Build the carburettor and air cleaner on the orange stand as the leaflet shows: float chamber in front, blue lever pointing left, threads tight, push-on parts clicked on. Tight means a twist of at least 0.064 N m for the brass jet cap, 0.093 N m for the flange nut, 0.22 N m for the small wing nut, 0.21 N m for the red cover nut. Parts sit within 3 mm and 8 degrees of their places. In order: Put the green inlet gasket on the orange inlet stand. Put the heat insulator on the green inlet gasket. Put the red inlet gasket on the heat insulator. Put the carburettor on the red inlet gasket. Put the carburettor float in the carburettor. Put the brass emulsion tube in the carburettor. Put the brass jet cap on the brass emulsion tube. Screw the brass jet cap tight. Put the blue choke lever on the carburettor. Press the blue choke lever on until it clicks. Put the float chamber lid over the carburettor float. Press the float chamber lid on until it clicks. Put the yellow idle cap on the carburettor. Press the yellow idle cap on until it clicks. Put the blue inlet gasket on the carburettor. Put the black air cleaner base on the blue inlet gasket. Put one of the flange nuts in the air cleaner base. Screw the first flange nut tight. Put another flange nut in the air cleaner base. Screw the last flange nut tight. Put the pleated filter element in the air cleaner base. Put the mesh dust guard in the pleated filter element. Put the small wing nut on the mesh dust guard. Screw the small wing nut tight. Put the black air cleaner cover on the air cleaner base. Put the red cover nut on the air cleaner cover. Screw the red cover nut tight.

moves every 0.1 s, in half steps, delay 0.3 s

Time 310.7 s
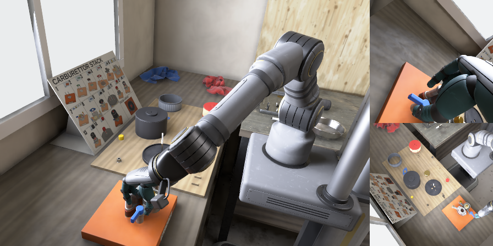C529 R488612353499600500415500553022t512515604i513563605m505537563e566534389

Ri505514498m501545524
Rm501535507
Rm501516500
Ri501501500
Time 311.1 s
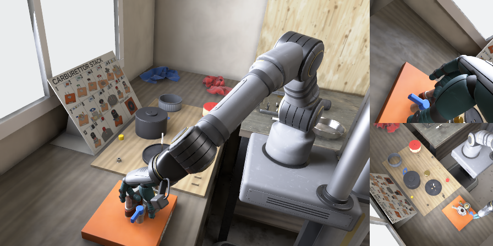C529 R488612353499600500415500553057t512498605i516582606m504554598e566534389

hold
hold
hold
Re485500512
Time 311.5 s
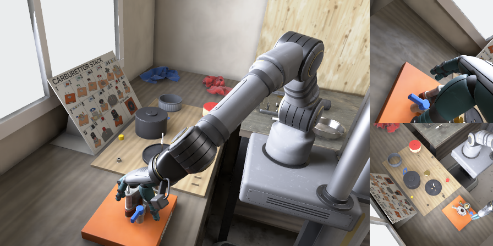C529 R488612353499600500415500553081t512490603i520589604m505589605e566534389

Re473500525
Re463502536
Re460504539
R501498502e457508543
Re455512543
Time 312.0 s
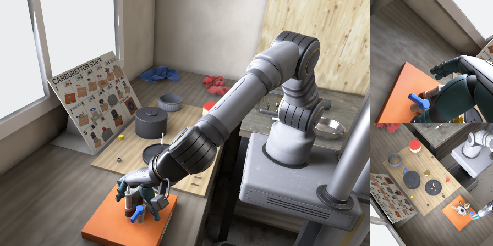C529 R488612353500600500415499553081t512490603i520589604m506589605e565534391

Re455516543
Re453520544
Re452524542
Re450530543
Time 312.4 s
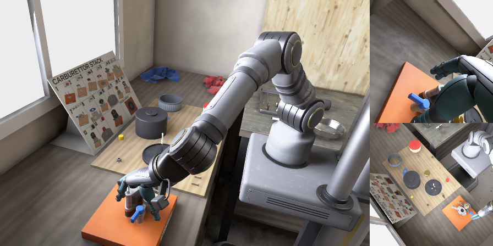C529 R488612353499600500415499553081t512490603i520589604m506589605e558535397

R500490506t500509501i500495501m500495500e462522541
R502474516499498498500i500490501m500489500e484502536
R506462538499496498500t500508501i500488501m500488500
R515462571500492500500t500506500i500492499m500495500
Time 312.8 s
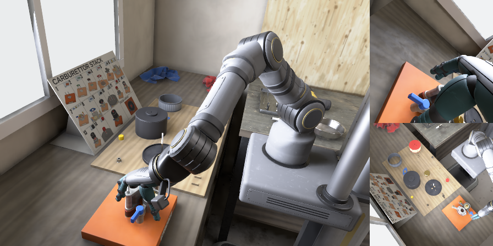C529 R488612353500600500415499553081t512490603i520589604m506589605e551538404

R523472603500490500500t500505500i500499499m500496500
R530490630500488500500t500502500i500502500m500498500
R533504644499488498500t500506500i500499500m500494500
R536516651499488498500t500501500i500498500m500499500
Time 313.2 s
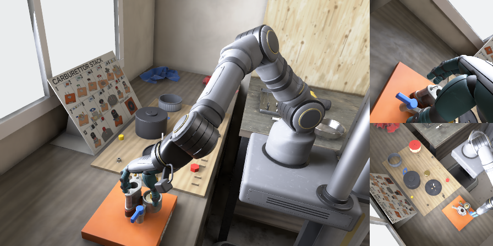C529 R489607359500600500414500551064t512501604i520576606m505578605e550536411

R535522656501486497500e599444549
R535524656502486499500e604452530
R535526656502486499500
R535526654500488500500
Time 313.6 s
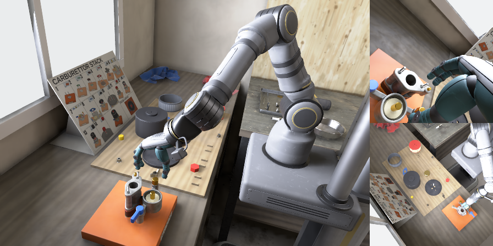C529 R494607380500600499411500545058t513504604i520575605m505575605e563525423

R535526654499488498500
R535524654499488498500
R535524654500488500500
R535522654500490500500
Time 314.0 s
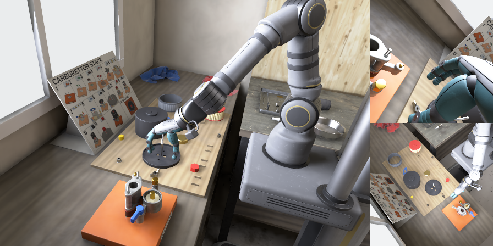C529 R499611404500600500408500538059t512504604i520575605m505576605e579518426

R534522648
R530520637502496499500
R527520623
R523518607
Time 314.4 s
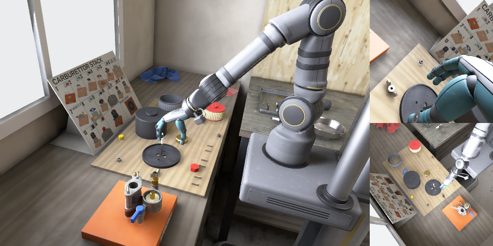C529 R505615428500600499405501532059t512504604i520575605m505576605e588516423

R520516595e494504539
R519512587e500504549
R518510583e506506558
R520518595
